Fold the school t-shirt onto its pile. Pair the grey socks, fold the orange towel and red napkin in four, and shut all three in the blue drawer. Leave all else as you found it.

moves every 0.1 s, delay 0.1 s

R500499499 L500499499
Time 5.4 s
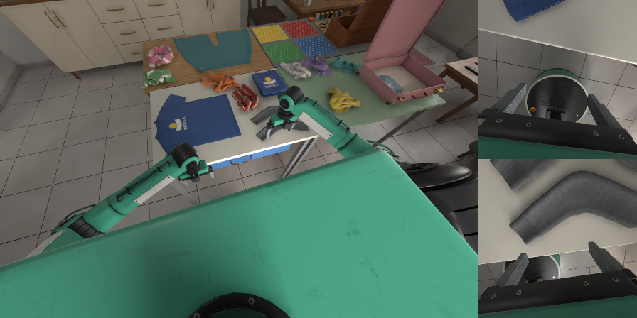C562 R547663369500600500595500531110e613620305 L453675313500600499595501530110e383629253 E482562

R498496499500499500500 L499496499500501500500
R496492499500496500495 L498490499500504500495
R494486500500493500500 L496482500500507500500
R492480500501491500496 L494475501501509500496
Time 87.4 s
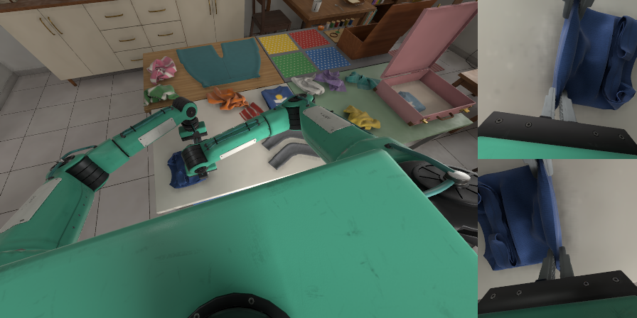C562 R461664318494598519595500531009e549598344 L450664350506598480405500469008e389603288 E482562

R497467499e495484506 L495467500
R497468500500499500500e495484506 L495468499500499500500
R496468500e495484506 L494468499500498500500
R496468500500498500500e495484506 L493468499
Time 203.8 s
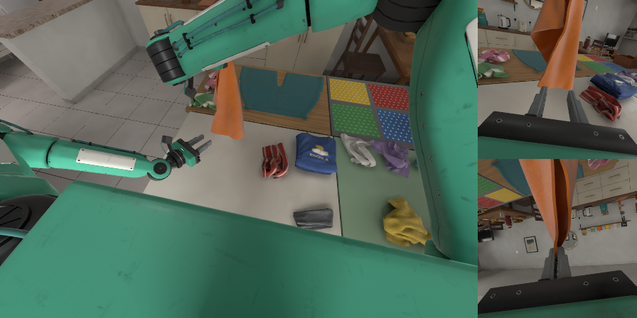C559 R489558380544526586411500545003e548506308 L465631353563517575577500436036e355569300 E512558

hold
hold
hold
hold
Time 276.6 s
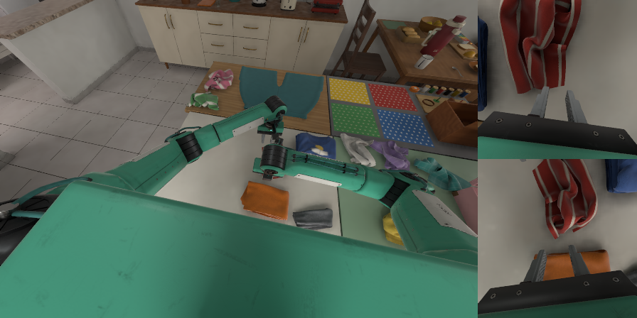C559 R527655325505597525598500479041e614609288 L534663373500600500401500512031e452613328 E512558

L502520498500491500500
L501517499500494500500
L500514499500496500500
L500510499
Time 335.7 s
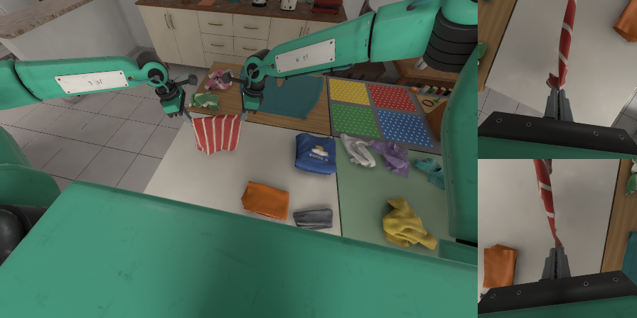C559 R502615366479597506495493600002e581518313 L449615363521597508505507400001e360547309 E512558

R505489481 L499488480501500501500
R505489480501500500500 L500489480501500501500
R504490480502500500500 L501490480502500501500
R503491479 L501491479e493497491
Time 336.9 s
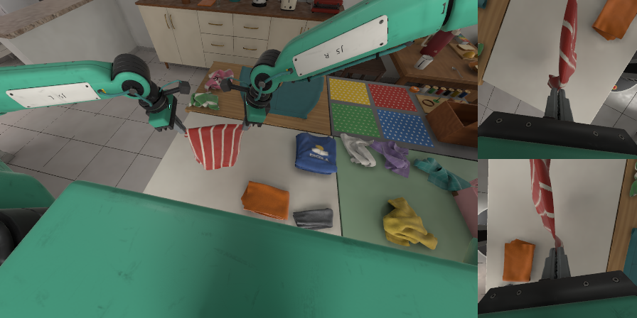C559 R504606345478597512495487599002e585500303 L450606342520597515505514401001e353546298 E512558

hold
hold
hold
hold
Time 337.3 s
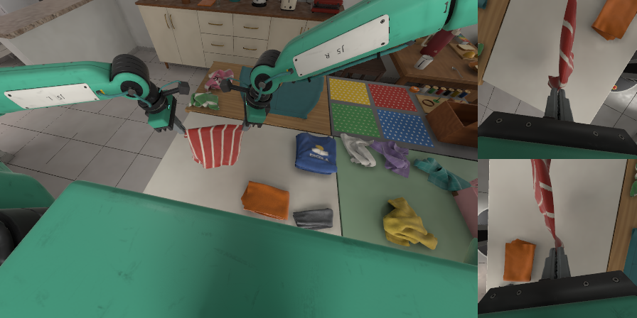C559 R504606344478597512495487599002e585500302 L450606342520597514505514401001e353546298 E512558

hold
hold
hold
hold
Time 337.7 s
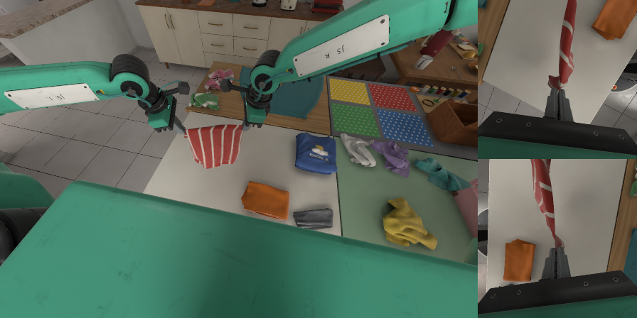C559 R504606344478597512495487599002e585500303 L450606342520597514505514401001e353546298 E512558

hold
hold
hold
hold
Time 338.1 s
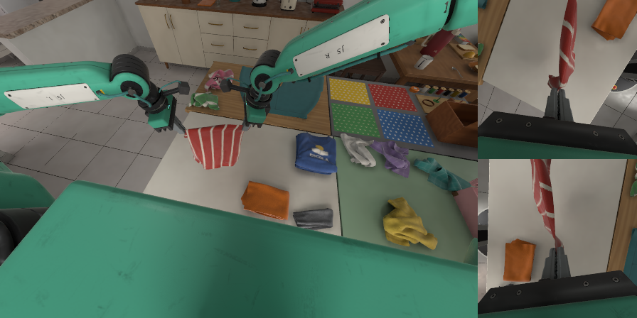C559 R504606344478597512495487599002e585500302 L450606342520597514505514401001e353546298 E512558

hold
hold
hold
hold
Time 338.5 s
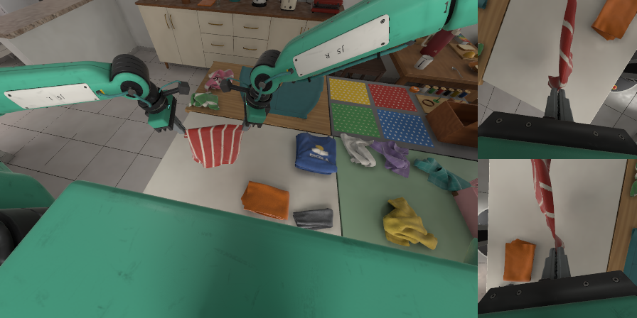C559 R504606344478597512495487599002e585500302 L450606342520597514505514401001e353546298 E512558

hold
hold
hold
hold
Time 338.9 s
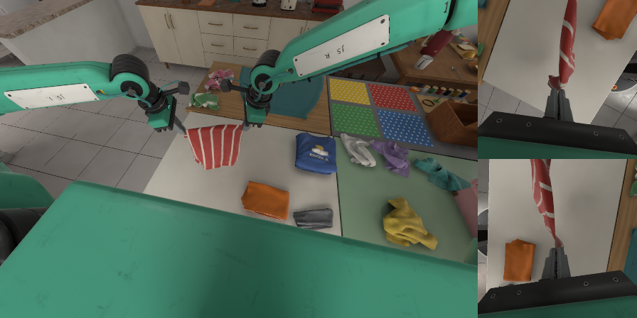C559 R504606344478597512495487599002e585500302 L450606342520597514505514401001e353546298 E512558

hold
hold
hold
hold
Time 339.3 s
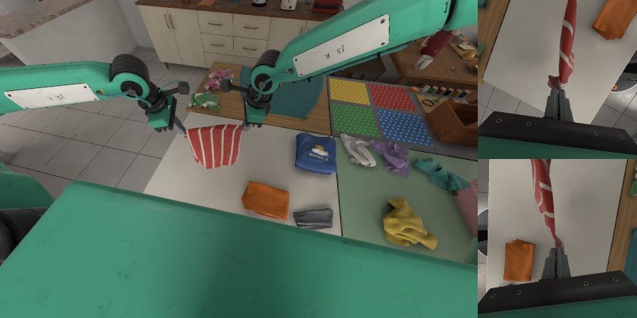C559 R504606344478597512495487599002e585500302 L450606342520597514505514401001e353546298 E512558

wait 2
R502500503501500500500 L500499502
R501499507 L500499507
R501499511502501500500 L501499511501500501500
R500499515 L501499515502500501500
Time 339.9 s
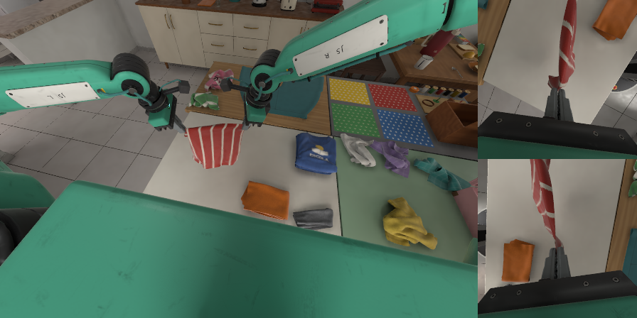C559 R504606346478597512495486599002e585501303 L450606343520597514505514401001e354546299 E512558

R500499519503500500500 L500498519503500501500
R500498523503500500500 L500498522503500500500
R499498524503500500500 L500498523503500500500
R499499524503500500500 L500499524503500501500
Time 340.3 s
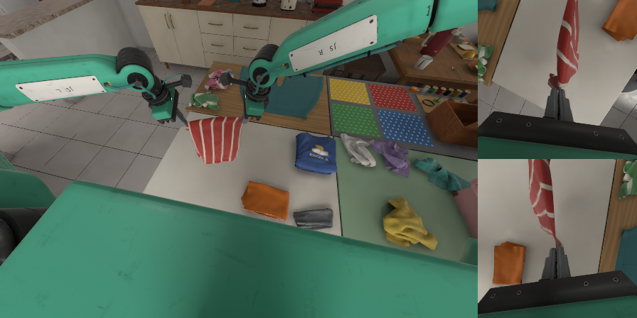C559 R503605356478596516495483598002e583504305 L450605353520596518505517402001e356545303 E512558

R500499523504500500500 L501499524503500501500e508495511
R500498523504500500500 L501499523503500500500e507494509
R499498523503500500500 L500498523503500500500
R499499523503500500500 L500498523503500500500
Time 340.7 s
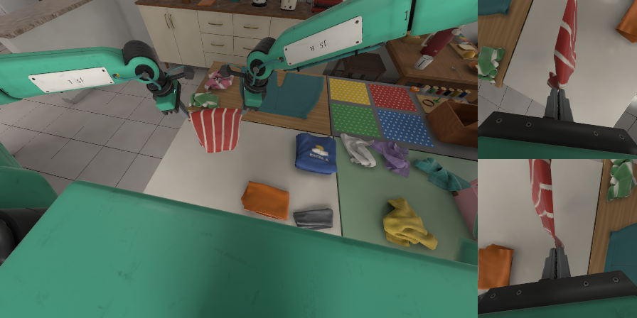C559 R502605367478595520495478597002e581508308 L450605364519596522505521402001e359544306 E512558

R499499523 L500498523503500500500
R500499522502500500500 L500499523
R500498523503500500500 L500499523502500500500
R500499523503500500500 L500499522503499500500
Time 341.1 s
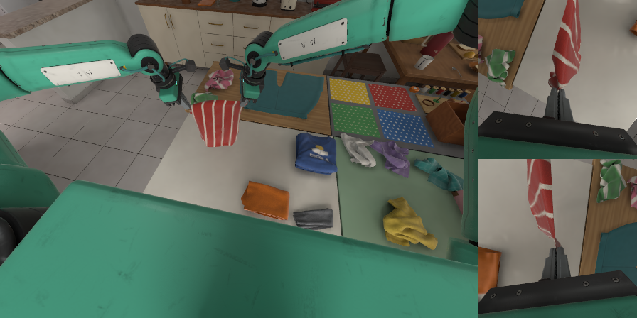C559 R502605377478595523495475597002e579513311 L449605375519595524505524403001e362544310 E512558

R500500522 L500499522
R500500522502500501500 L499500523502500501500
R500500523503500501500 L500501523502500501500
R500501523 L500501522502500500500e509499510
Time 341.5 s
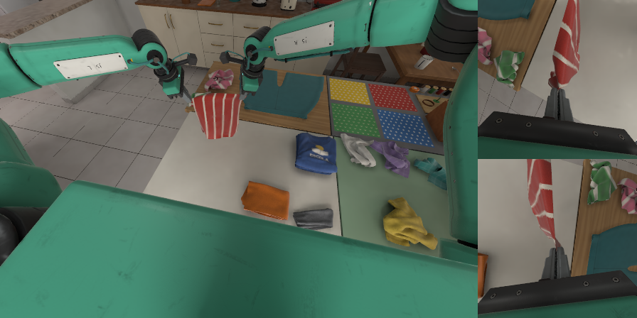C559 R501605387478594525495473596002e577517313 L449606384519594527505526404001e365544313 E512558

R500501522502500500500 L499501522502500500500e510497510
R500502522503500500500 L499502522502500500500
R500504521 L499504522502500500500
R500508518502501500500 L500507519502500500500
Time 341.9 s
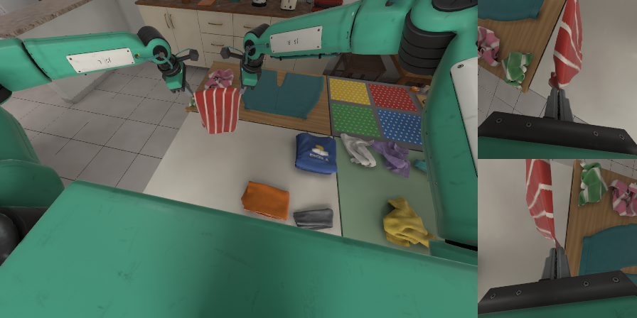C559 R500607399478593528495470595002e571526317 L448607396519594529505529404001e370544318 E512558

R501514510 L500514509
R501519499 L500519498
R502517489500500500500 L501517489
R502513482 L501513483
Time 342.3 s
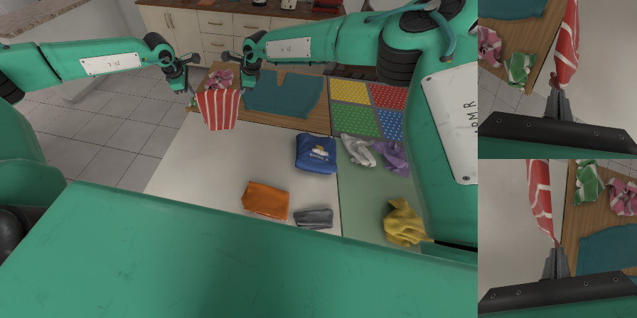C559 R500613402478593529496469595002e570530318 L448613399519593530505530405001e370546319 E512558

R502507478499500500500 L502507478499500500500
R502504476498500500500 L502504475498500500500
R502502475498500500500 L501502475498500500500
R502503474498500500500 L501503475498500500500e494500494
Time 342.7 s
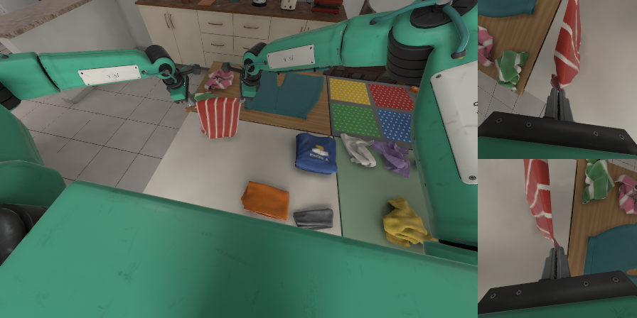C559 R501617394478593528496470595002e573527317 L448618391519594529505529404001e367548317 E512558

R502504474497499500500 L502504475497500500500e495500495
R502505476497499500500 L502505475497500500500e497499496
R502508477497500500500e501497498 L502508476497500500500e496502496
R502510477497500500500e499496499 L502509477497500500500
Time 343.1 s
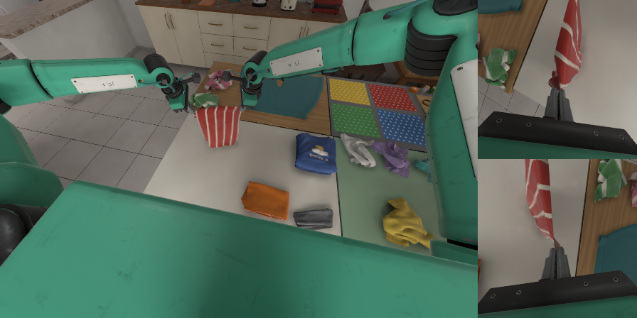C559 R501620382478595524495474597002e576522315 L449620379519595525505525403001e364548313 E512558

R501511478497500500500e500501501 L501511478497500500500
R501514478497500499500e501506502 L501513479497500500500
R502514479497500500500e501505502 L502514479496500500500
R502514480496500500500e500505502 L502514479496500500500
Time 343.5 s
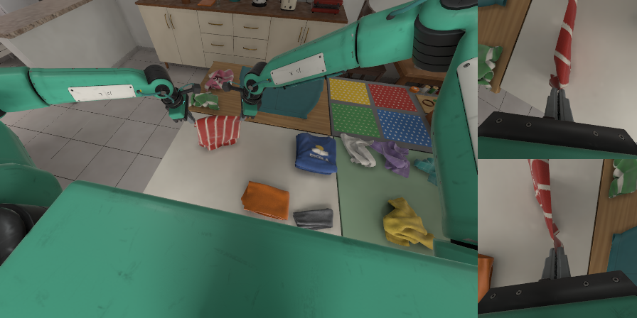C559 R502626373479596520495479598002e576521315 L449626370519596521505520402001e362550311 E512558

R502515480496500500500e500507502 L502514480497500500500
R502516480497500500500e500507502 L501515481497500500500
R502515481497500500500e500508503 L501515481496500500500
R501516481496500499500e500509503 L501516481496500500500
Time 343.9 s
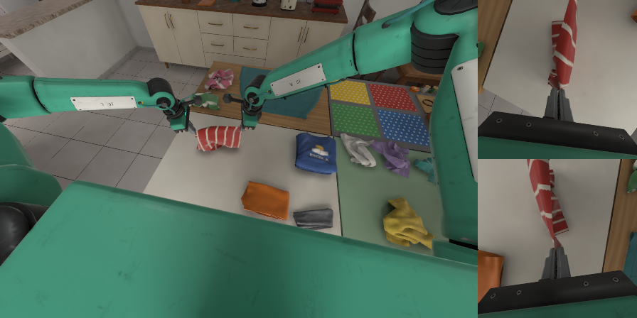C559 R502633365478597515495484599002e576523316 L450633362520597516505515401001e361552310 E512558

R501517482496500500500 L502517482497500500500
R502518483496500500500 L502517483497500500500
R502515486497500500500 L501514485497500500500
R501512489498500500500 L501512488497500500500
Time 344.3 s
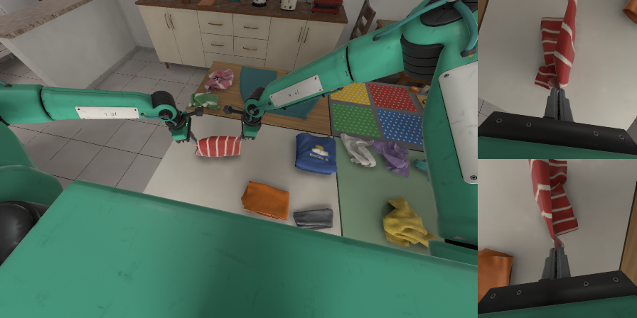C559 R503641358479597509495490599002e575527317 L450641355520598510505510401001e361555310 E512558

R501509491498500500500 L501509491
R501507493 L501506493499500500500
L501503496499500500500
hold
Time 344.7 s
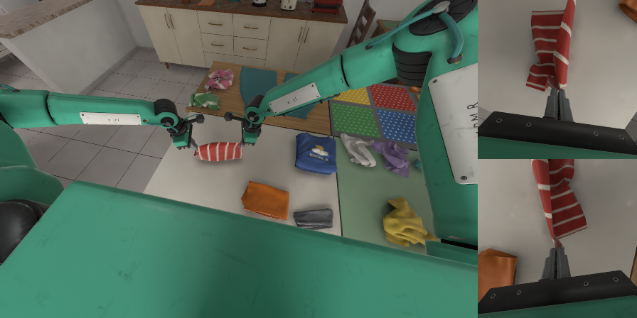C559 R503645355479598507495492600002e575529317 L450645351520598508505507400001e362556311 E512558

hold
R501499498 L500498499
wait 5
R501500497 L501501497
R501502495499500500500 L501502495
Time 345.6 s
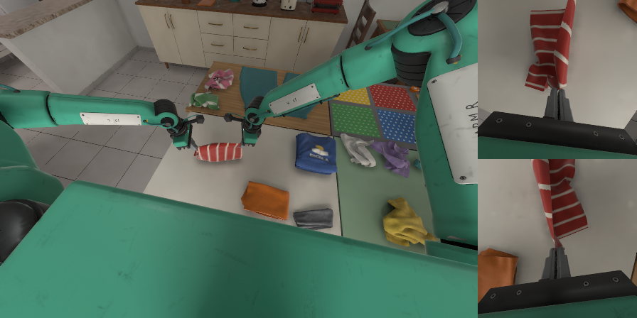C559 R503645355479598507495492600002e575528317 L450645351520598508505507400001e362556311 E512558

R501504493 L501504493
R501505491 L501505492499499500500
R501507489499499500500 L501507489
R501508487 L501508487
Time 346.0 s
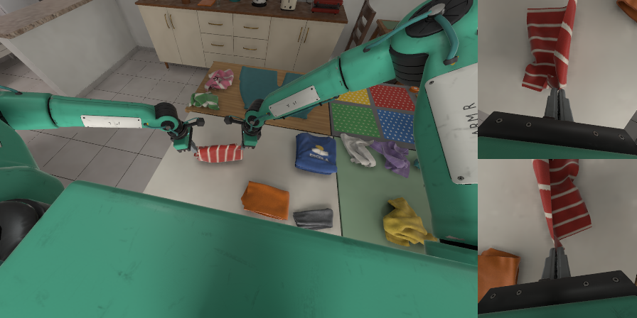C559 R503648352479598506495493600002e574529318 L450648349520598507506506400001e361557310 E512558

R501509486499500500500 L501508487500500499500
R501509486 L501508487
R501509486 L501508487
R501508486 L501508487e502501502
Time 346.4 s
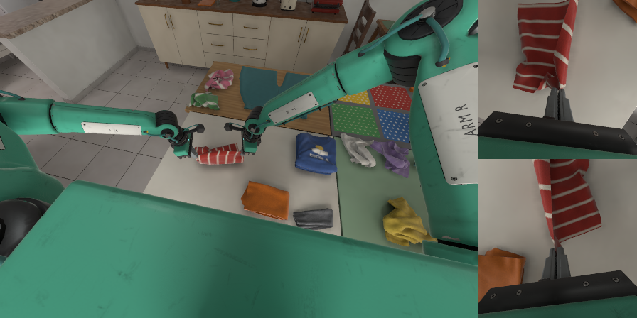C559 R503652346479598504495495600002e572529318 L451652343521598507506506400001e361560309 E512558

R502507486 L501508486
R502507486 L502507487
R501506487 L501506488
R501505490 L501505489e500509498
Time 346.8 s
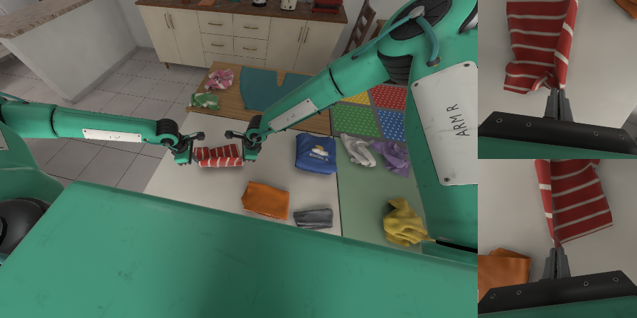C559 R503656341479598504495495600002e568528318 L451656338521598507506506400001e360561309 E512558

R501504492 L501503492e498508497
R501503494 L501502494e499506498
R501501496 Le499503499
hold
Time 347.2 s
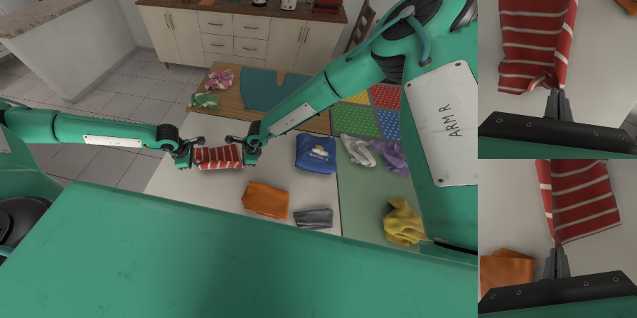C559 R504658338479598504495495600002e567528318 L451657336521598507506505400001e360563308 E512558

hold
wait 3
R500498501 L500500500
R500497503499499499500 L500500502500500501500
R499497506 L499500504
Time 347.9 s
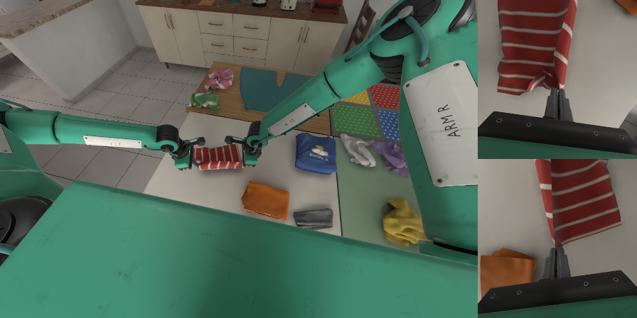C559 R503657339479598504495495600002e568529318 L451658336521598507506506400001e360563308 E512558

R499496508499499499500 L499501506500500501500
R498495511498499499500 L498501508499500502500
R497496513498499499500 L497502509
R498497515498499499500 L497502510499500502500
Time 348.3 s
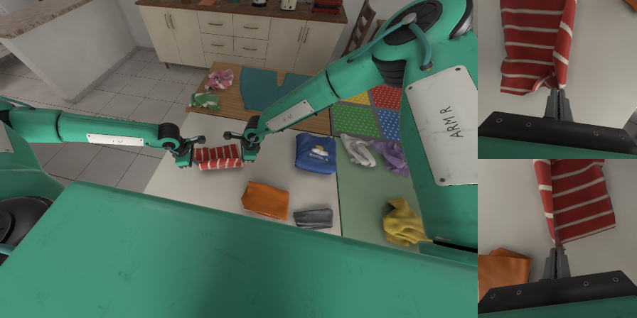C559 R502656342481598501493497600002e570532319 L450658339519598506505505400001e361563309 E512558

R497497515498499499500 L497502510
R497498515497499499500 L498502510499500501500
R497498515497499499500 L498502510
R498500514497500499500 L498502511499500500500
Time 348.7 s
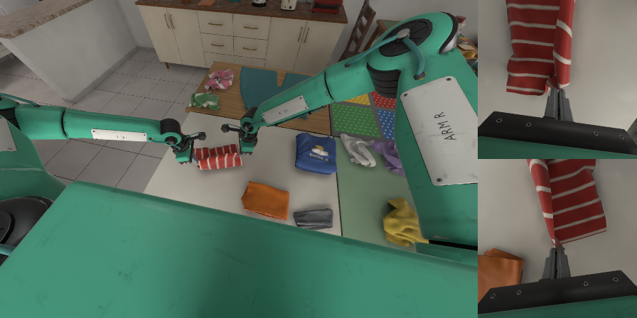C559 R501655350483598496491502600002e572539320 L449660344517598504505503400001e363564311 E512558

R498502514498500500500 L498502510498500500500
R498503514497500500500 L498502510498500500500
R498503514497500500500 L499502510498500500500
R498504514497500500500 L499503509498500500500
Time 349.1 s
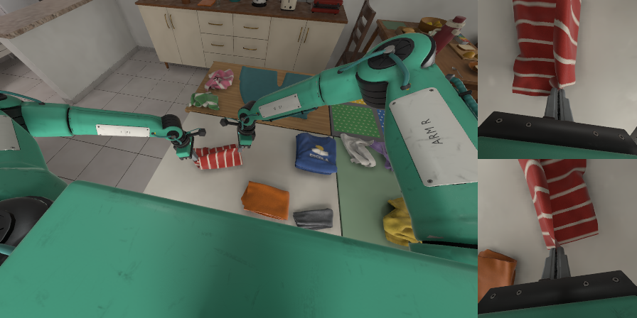C559 R499656356483598492491506599002e571544321 L448661349517598501505501400001e364564312 E512558

R498505513497500500500 L499503509498500500500
R498506513497500500500 L499503510498500500500
R497507513497500499500e491527501 L499504510498500500500e503502504
R497507513497500499500e492531500 L499505509498500500500e509501509
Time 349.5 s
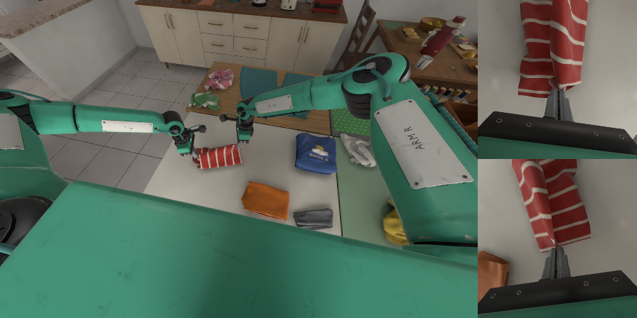C559 R498659363483598487491511599002e568552322 L447663353518598498505497400001e366565315 E512558

R499508512497500500500 L499506509497500501500
R499510511497500500500 L499506509
R498511510497501500500 L500507508498500500500
R498511509497500500500 L499508507
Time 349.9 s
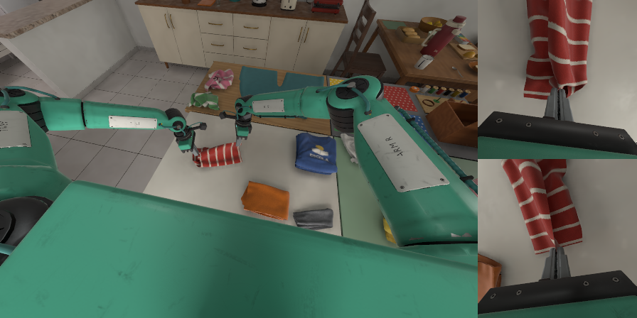C559 R496664369484597481491518598002e562566321 L446666358517598494505493400001e369566318 E512558

R499511509497500500500e481529496 L499508507498500500500
R499512508497500499500e479530493 L499509507
R500513507497500499500e473529493 L500509506499500500500
R500512505498500500500 L500508504
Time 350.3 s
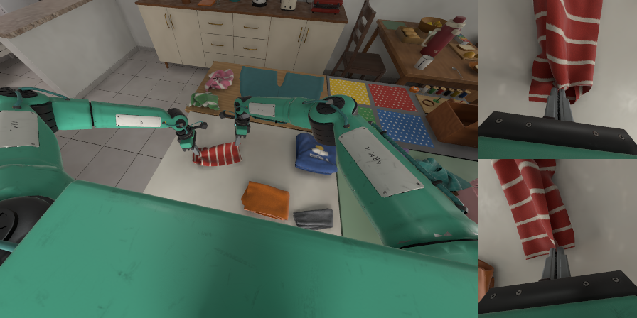C559 R496669374485596476491523597002e554577319 L446671362517598491505490401001e372568320 E512558

R500510503498500500500 L500507503
R500507501 L500505502499500500500
R500504500 L500503501
R501501499500500500500
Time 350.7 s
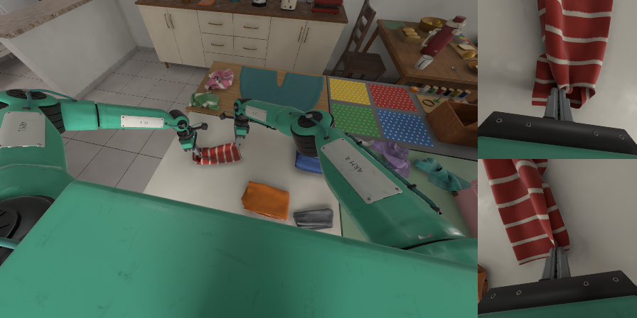C559 R495674376485595473491526596002e547583317 L445674364518598490505489401001e374570321 E512558

hold
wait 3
L500500499
R502498497
hold
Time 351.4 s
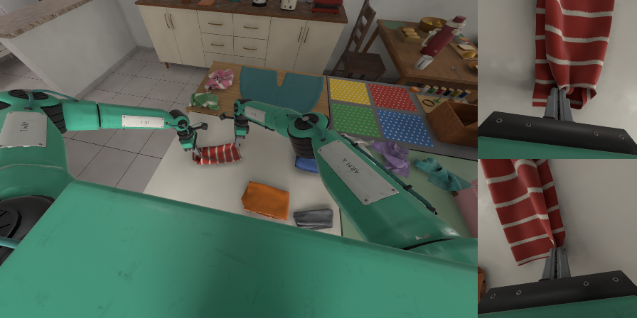C559 R495674376485595473491526596002e547583317 L445674364518598490505489401001e374570321 E512558

hold
hold
L501498499502500500500
L501497499503500500500
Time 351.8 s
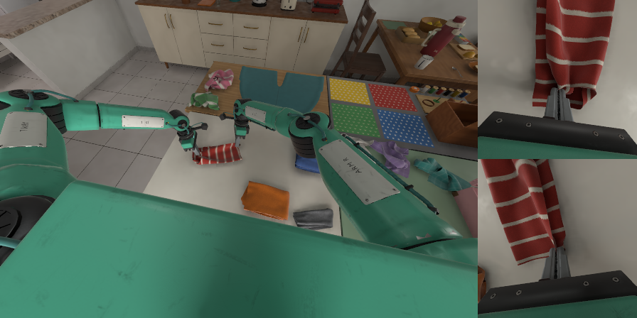C559 R495674376485595473491526596002e547583317 L445674364518598490505489401001e373570321 E512558

L501495498505499501500
L501493498507499501500
L502490497508500500500
L502489497509500500500
